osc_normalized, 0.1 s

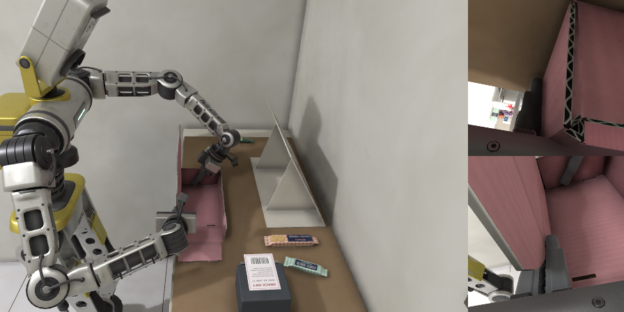R 378 -104 70, 0 94 -35, 100 -1 -2, 3. L 430 112 30, -56 0 -83, -1 -100 0, 9. Base. Camera 432 -978 808, 10 85 -52, 99 -9 6

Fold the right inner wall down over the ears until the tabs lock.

[0.000, 0.000, 0.000, 0.000, 0.000, 0.000, 1.00, 0.000, 0.000, 0.000, 0.000, 0.000, 0.000, 0.85, 0.000, 0.000, 0.000]
